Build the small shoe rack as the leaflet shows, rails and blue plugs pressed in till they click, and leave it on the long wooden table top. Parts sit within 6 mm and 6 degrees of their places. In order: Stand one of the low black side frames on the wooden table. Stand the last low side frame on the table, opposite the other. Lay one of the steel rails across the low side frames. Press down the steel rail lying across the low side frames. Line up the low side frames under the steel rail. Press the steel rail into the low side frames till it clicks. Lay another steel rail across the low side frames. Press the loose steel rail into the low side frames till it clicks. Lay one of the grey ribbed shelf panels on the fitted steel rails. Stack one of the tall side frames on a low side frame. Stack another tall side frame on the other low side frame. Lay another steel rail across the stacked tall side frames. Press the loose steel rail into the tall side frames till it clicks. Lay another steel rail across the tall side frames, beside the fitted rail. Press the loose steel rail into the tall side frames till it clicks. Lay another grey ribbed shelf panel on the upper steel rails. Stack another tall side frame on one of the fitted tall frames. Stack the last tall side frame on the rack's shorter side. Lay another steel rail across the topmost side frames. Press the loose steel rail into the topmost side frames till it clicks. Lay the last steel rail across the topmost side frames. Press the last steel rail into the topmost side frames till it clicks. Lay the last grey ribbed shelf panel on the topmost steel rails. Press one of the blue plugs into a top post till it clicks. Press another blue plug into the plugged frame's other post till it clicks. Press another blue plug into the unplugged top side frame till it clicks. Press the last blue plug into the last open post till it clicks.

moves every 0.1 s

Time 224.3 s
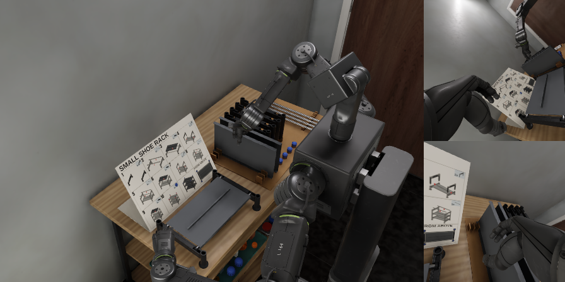C543 R530805584488599490488509599032t512517604i520562605m505562605r492534556l482533550e590719598 L470788447493580559507559420041t507495604i518442606m503441605r492466556l482467550e537748373

R531492564499520500500
R531492564499519500500
R531493565499519500500
R530494565499519500500
R530495564498519501500
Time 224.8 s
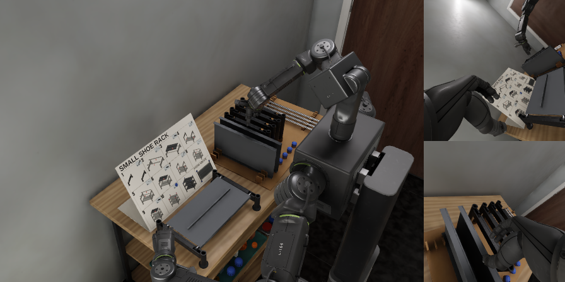C543 R542802612485598491516511598032t512517604i520562605m505562605r492534556l482533550e609719604 L470788447493580559507559420041t507495604i518442606m503441605r492466556l482467550e537748373

R530496564498519502500
R531498564498518502500e526504503
R531500564499518502500e522505502
R530503563499518502500e518512502
R530507561499518503500
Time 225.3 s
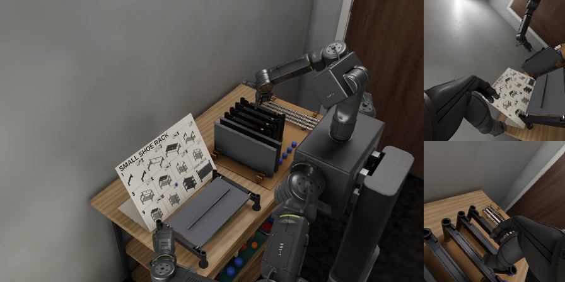C543 R555802639480598492541516590032t512517604i520562605m505562605r492534556l482533550e621722606 L470788447493580559507559420041t507495604i518442606m503441605r492466556l482467550e537748373

R526513554499516503500
R522517544500514502500e502519501
R515520530500511502500e496519501
R510520519501508501500
R505515509501505501500
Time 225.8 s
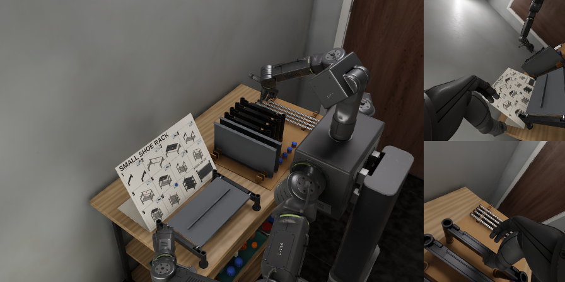C543 R562809654476597495556518581032t512517604i520562605m505562605r492534556l482533550e622730606 L470788447493581559507559420041t507495604i518442606m503441605r492466556l482467550e537748373

hold
hold
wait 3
R500500499
L501499499
R500499498
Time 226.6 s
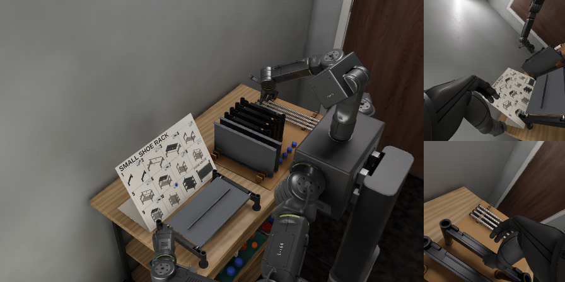C543 R562810655475597496557518580032t512517604i520562605m505562605r492534556l482533550e621731606 L470788447493581559507559420041t507495604i518442606m503441605r492466556l482467550e537748373

R500499499
hold
hold
hold
R501507498
R501513497
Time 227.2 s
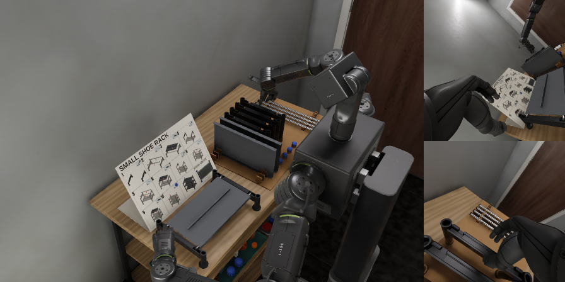C543 R562811654475597496557518581032t512517604i520562605m505562605r492534556l482533550e621731606 L470788447493581559507559420041t507495604i518442606m503441605r492466556l482467550e537748373

R501517497
R501516498
R501514499500500500500e497510499
R501513499e498511499
R501511500e498510499
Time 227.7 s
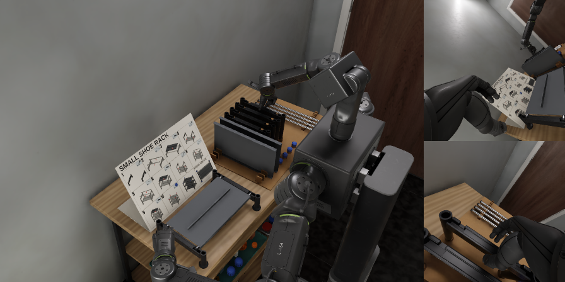C543 R562818654476597496557518581032t512517604i520562605m505562605r492534556l482533550e619735606 L470788447493581559507559420041t507495604i518442606m503441605r492466556l482467550e537747373

R501510500
hold
R501503499
hold
hold
hold
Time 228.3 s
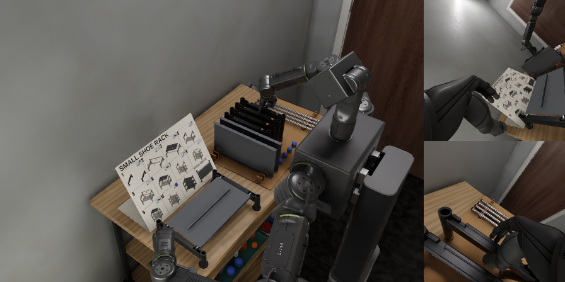C543 R562820654476597496557518581032t512517604i520562605m505562605r492534556l482533550e618737606 L470788447493581559507559420041t507495604i518442606m503441605r492466556l482467550e537748373

Rt501511500i498490500m498492500
hold
Ri498492500
Rt501505500m500497500
Rt501509500i499495500m500496500
Rt501512499i499493499m500495500
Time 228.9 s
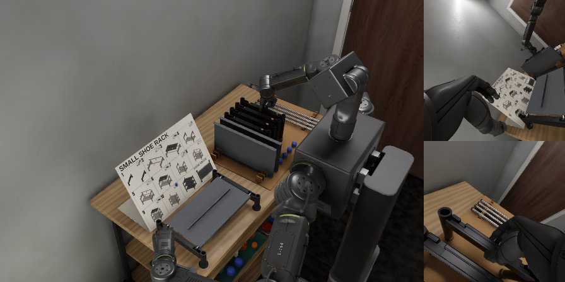C543 R562820654476597496557518581017t513525605i518554606m503555606r492534556l482533550e618737606 L470788447493581559507559420041t507495604i518442606m503441605r492466556l482467550e537748373

Rt502516497i499491498m500493499
Rt502518495i499490496m500492497
Rt502520493i500489496m501491496
Rt502518493i500490496m501491495
L501499500
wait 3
R501495500
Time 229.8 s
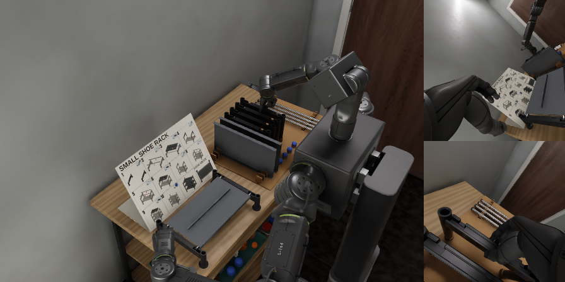C543 R562820654476597496557518581015t513525605i518553605m504554605r492534556l482533550e618737606 L470788447493581559507559420041t507495604i518442606m503441605r492466556l482467550e537748373

R501490500
R501483500
R501477499
R501466499
R501460499
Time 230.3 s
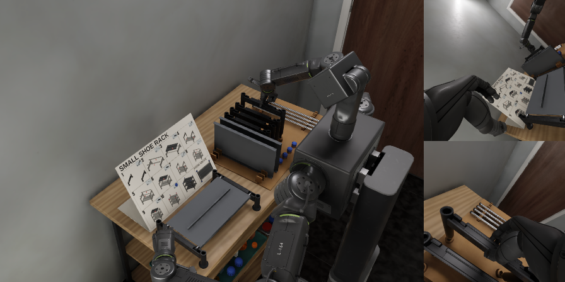C543 R562811654475597496557518581015t514526605i517553605m504554605r492534556l482533550e621734606 L470788447493581559507559420041t507495604i518442606m503441605r492466556l482467550e537748373

R501468500
R501482500
hold
hold
hold
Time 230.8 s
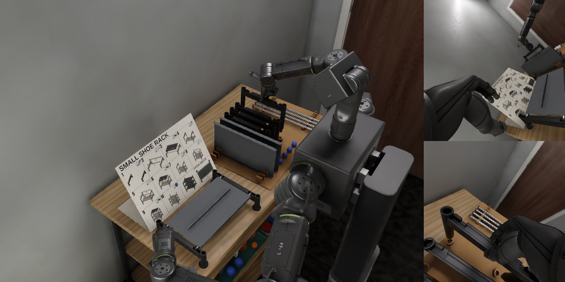C543 R562805654476597496557518581015t514526605i517553605m504554605r492534556l482533550e624731606 L470788447493581559507559420041t507495604i518442606m503441605r492466556l482467550e537748373

hold
R502475499500498502500
R502451499500497504500e520482498
R502432499501496506500e526476497
R501429496501494506500
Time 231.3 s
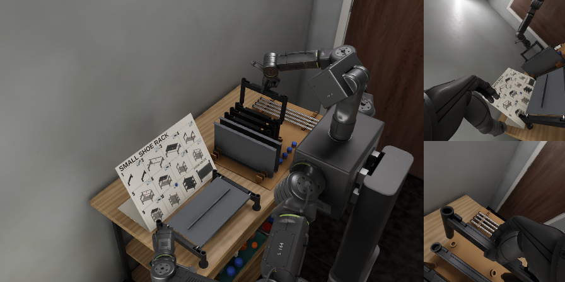C543 R562790654471596496553520582015t514526605i517553605m504554605r492534556l482533550e629727606 L470788447493581559507559420041t507495604i518442606m503441605r492466556l482467550e537748373

R499433491501490505500
R496439486501486503500e519481495
R494450480501481501500e516482495
R492460475501478499500
R491470472501476498500
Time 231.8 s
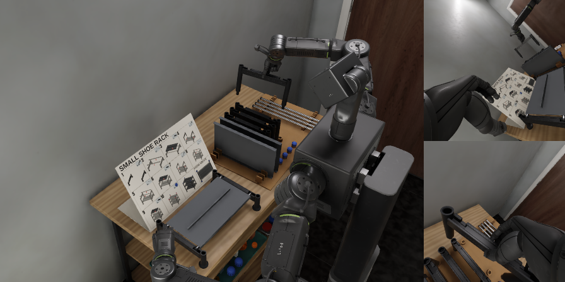C543 R559767646470595490531519593015t514526605i517554605m504554605r492534556l482533550e637719604 L470788447493581559507559420041t507495604i518442606m503441605r492466556l482467550e537748373

R491477471501475498500
R491483471501474499500
R491487471501474499500
R491490470501474499500
R491492470501475499500
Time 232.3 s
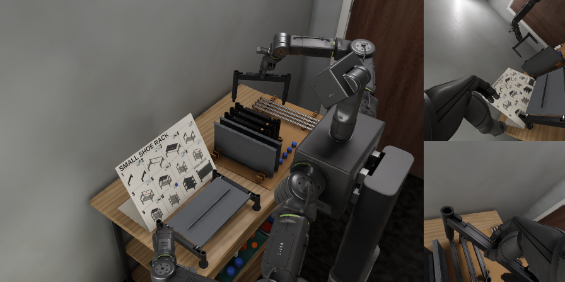C543 R555761634478596483495517598015t514526605i517554605m504554605r492534556l482533550e641719603 L470788447493581559507559420041t507495604i518442606m503441605r492466556l482467550e537748373

R490494471501475499500
R490495471501475499500
R490497471500475499500
R491498470500475499500
R491499471500475499500e498498500
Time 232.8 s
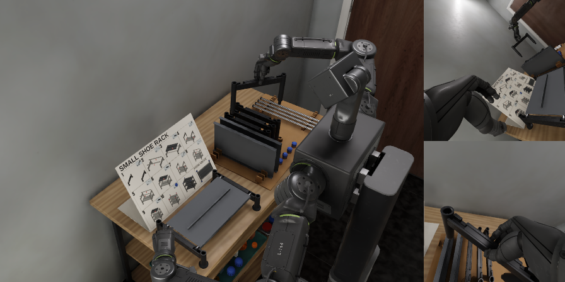C543 R551760621487597477460516590015t514526605i517554605m504554605r492534556l482533550e642719603 L470788447493581559507559420041t507495604i518442606m503441605r492466556l482467550e537748373

R491500471500475499500e498497500
R491500471500475499500e496495500
R491501470500475499500
R491501471500475499500
R491502471500474500500
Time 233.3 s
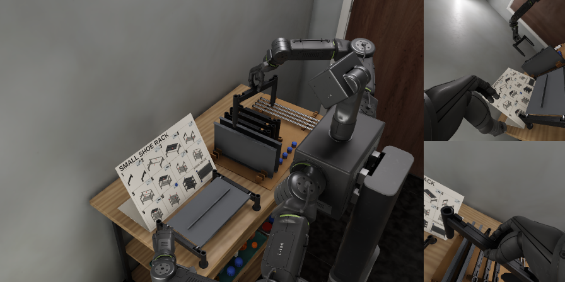C543 R547761609498597475431517570015t514526605i517554605m504554605r492534556l482533550e640718603 L470788447493581559507559420041t507495604i518442606m503441605r492466556l482467550e537748373

R491502471500474500500
R491502471500475500500
R491503471500475500500
R491503471500475500500
R491503471500475500500
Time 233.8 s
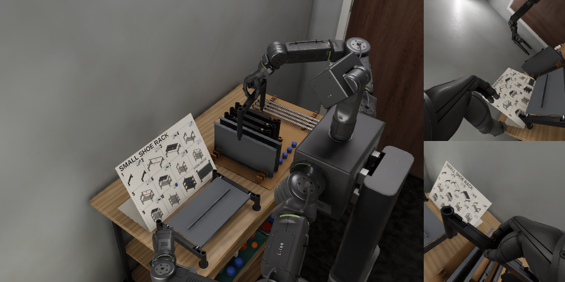C543 R542762597508597477410517540015t514526605i517554605m504554605r492534556l482533550e636717604 L470788447493581559507559420041t507495604i518442606m503441605r492466556l482467550e537748373

R491504471499475500500
R491504471499475500500
R491505471499475500500
R491505471499475500500
R491506471499475501500
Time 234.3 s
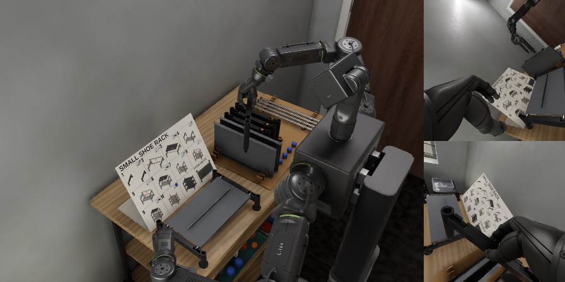C543 R538764585516597481402517504015t514526605i517554605m504554605r492534556l482533550e629717605 L470788447493581559507559420041t507495604i518442606m503441605r492466556l482467550e537748373

R491507471499475501500
R492509471500475501500
R492510471500475500500
R492511471500475500500e473501499
R492512471499475500500e470502498
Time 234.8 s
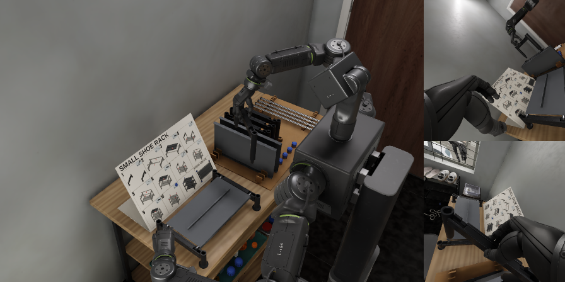C543 R534769573522597488407517468015t514526605i517554605m504554605r492534556l482533550e619719605 L470788447493581559507559420041t507495604i518442606m503441605r492466556l482467550e537748373

R492514471499475500500
R492517471499475500500
R492521471499475500500
R492526471500475501500
R492532471500475501500
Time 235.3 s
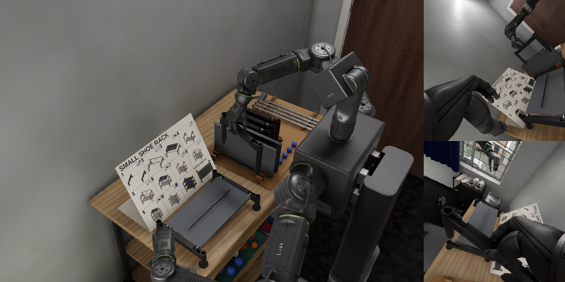C543 R530777561525597496425517436015t514526605i517554605m504554605r492534556l482533550e606722604 L470788447493581559507559420041t507495604i518442606m503441605r492466556l482467550e537748373

R493542473500477501500e466520492
R494550476499480500500e470524492
R497552484499486500500e476524493
R499546491e486523495
R501530497500497501500
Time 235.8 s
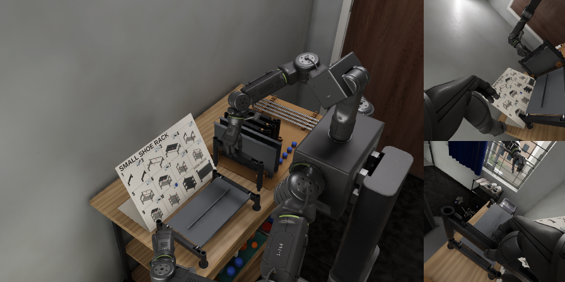C543 R527797553526597501442516420015t514526605i517554605m504554605r492534556l482533550e594731601 L470788447493581559507559420041t507495604i518442606m503441605r492466556l482467550e537748373

R502515499
hold
hold
hold
hold
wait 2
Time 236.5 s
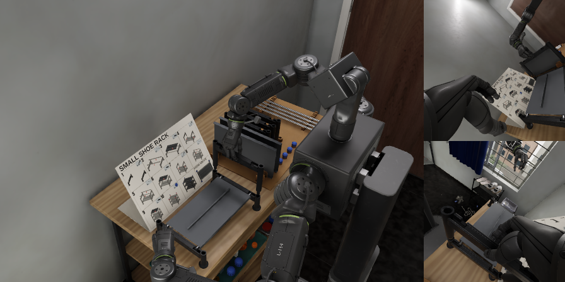C543 R527800553525597502442516420015t514526605i517554605m504554605r492534556l482533550e593734601 L470788447493581559507559420041t507495604i518442606m503441605r492466556l482467550e537748373

R502499501
hold
R502499501
R502499501
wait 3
R501503499
R500507498500499500500
R500509498
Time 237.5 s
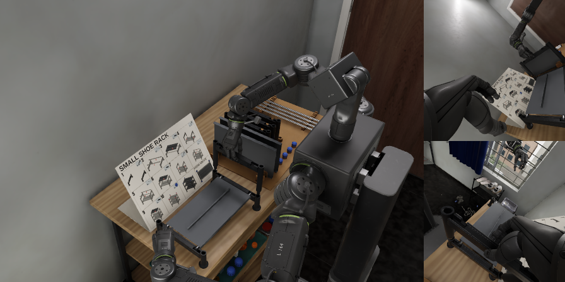C543 R528801553525597502442516420015t514526605i517554605m504554605r492534556l482533550e593734601 L470788447493580559507559420041t507495604i518442606m503441605r492466556l482467550e537748373

R500508499
R501507500
R502507500
R502506500
R502505500
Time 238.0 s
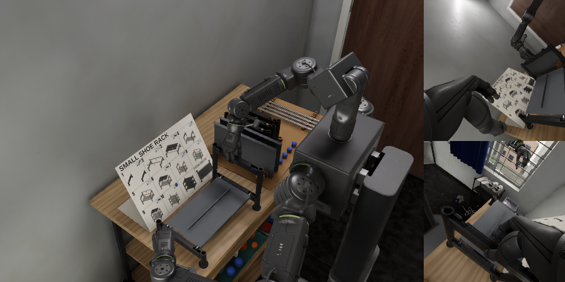C543 R527804553525597502443516420015t514526605i517554605m504554605r492534556l482533550e593736600 L470788447493581559507559420041t507495604i518442606m503441605r492466556l482467550e537748373

hold
hold
hold
hold
R501503500
R501507500
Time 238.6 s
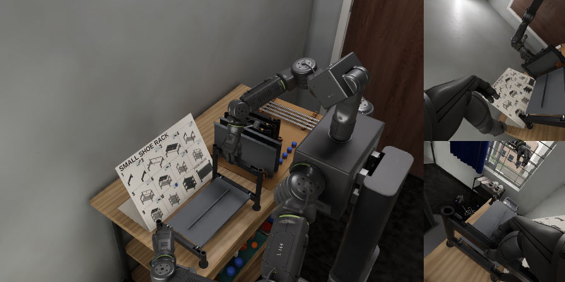C543 R527805553525597502443516420015t514526605i517554605m504554605r492534556l482533550e592737600 L470788447493580559507559420041t507495604i518442606m503441605r492466556l482467550e537748373

R501510500
R502509500
hold
hold
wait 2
Rt497486499i500512500m500512500
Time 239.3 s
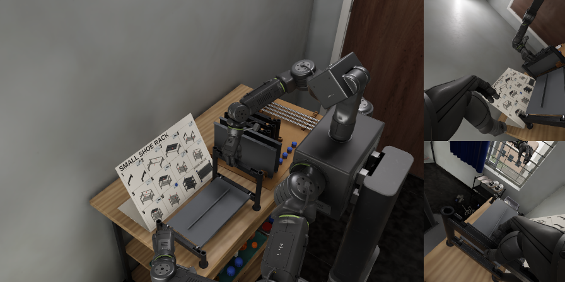C543 R527808553525597502443516420015t514526605i517554605m504554605r492534556l482533550e592739600 L470788447493581559507559420041t507495604i518442606m503441605r492466556l482467550e537748373

Rt496480498i499511500m501510499
Rt497479498i499510499m501509498
R501500500t498488498i500511499m500511499
Rt499497500i501505500m499506501
Rt499503501
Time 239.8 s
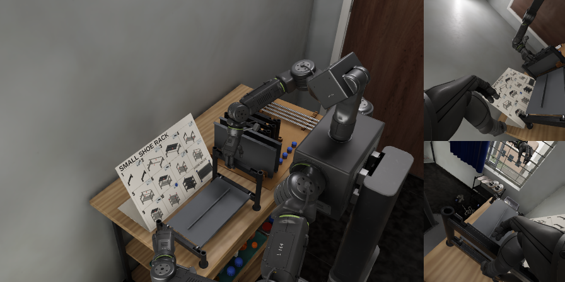C543 R527808553525597502443516420050t510506603i517569605m504569604r492534556l482533550e592739600 L470788447493580559507559420041t507495604i518442606m503441605r492466556l482467550e537748373

Rt500505501i501499500m499499501
Ri500499500
Rt500503500i500499500
hold
hold
R504484506500500504500t502505500i502496500m502496500 L495479503496499497500
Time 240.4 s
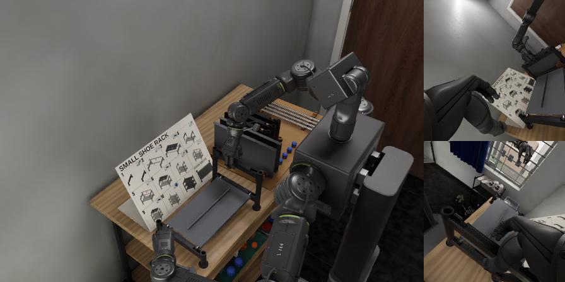C543 R527809553525597502443516420044t510511604i518568605m503568605r492534556l482533550e592739600 L470788447493580559507559420041t507495604i518442606m503441605r492466556l482467550e537748373

R506468513500500507500 L489460506491498493500
R510457525500500510500i502496500m502496500e532480513 L484444509487498490500
R514457535500500511500t501503500i501499500m501499500e541480514 L484442510487498489500
R518461546500500512500t502516497i499492499m500493498r500500498l500500499 L486449509489498490500
R520464553500500512500t501501500i500499500m500499500r500499500l500501500 L489459506491498492500
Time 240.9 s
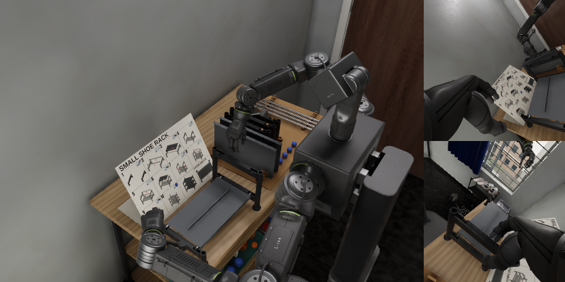C543 R531794563512599502441509420031t512519604i520563605m506563605r492534555l482533550e606732605 L464769449503589546516545412041t507495604i518442606m503441605r492466556l482467550e529738374

R521469558501500512500t501513498i499492499m500493499r500500499l500500499 L493474504495498495500
R522473560501500512500t500493502i501502501m500502502r500500501l500500501
R523477562501500512500m500501501
R523480563502500513500m500503501e541500500 L502499499500500500500
R522482563502500513500e535499498
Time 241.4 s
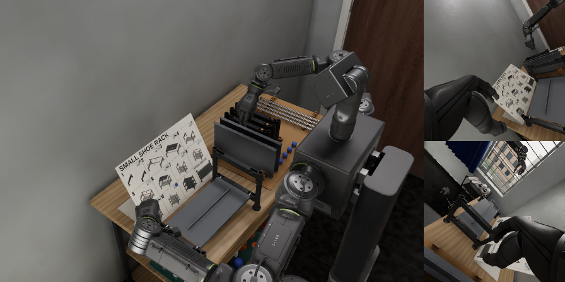C543 R539782589493600503440498420030t513518605i520561606m505561605r492534555l482533550e627732606 L462763450506591542519540410041t507495604i518442606m503441605r492466556l482467550e526736376

R522484564502501512500e530499497
R522485564502501512500e524501497 L501500500
R523486564503500512500e518501497
R523488564503500513500
R523488564503500513500
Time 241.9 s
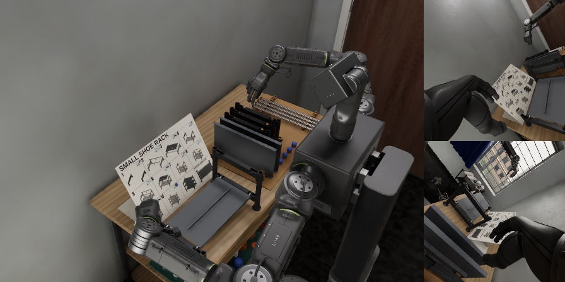C543 R547776616475596506441490420032t513517605i520561606m505561605r492534556l482533550e638732605 L462763450506591542519540410041t507495604i518442606m503441605r492466556l482467550e526737376

R523490564503501513500
R522490563504501512500
R519492556504501510500
R515494545503500508500
R510496527502500505500
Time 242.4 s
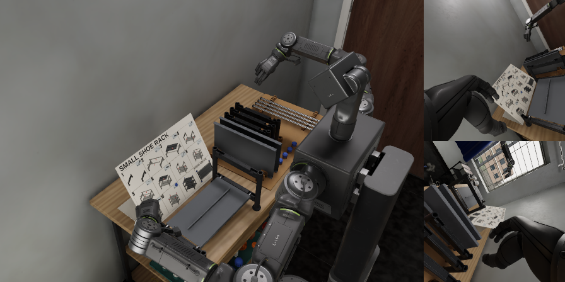C543 R556772641459590510443483420032t513517605i520561606m505561605r492534556l482533550e637734605 L462763450506591541519540410041t507495604i518442606m503441605r492466556l482467550e526737376

hold
R502499502
hold
hold
hold
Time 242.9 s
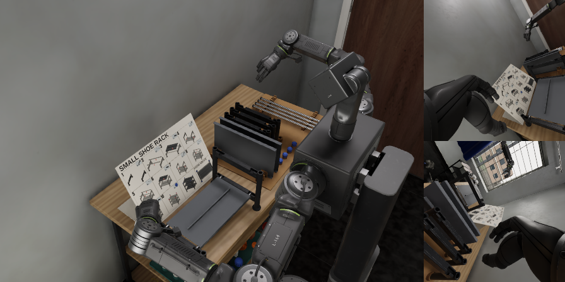C543 R557771645457589511444483419032t513517605i520561606m505561605r492534556l482533550e635734605 L462763450506591541519540410041t507495604i518442606m503441605r492466556l482467550e526737376

hold
hold
R500500499
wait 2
R500501499 L501501499
R501506499e499503500 L501506499e499506500
R501513499e499511500 L501513499e499514501
R501521499e500518500 L501521500e499520500
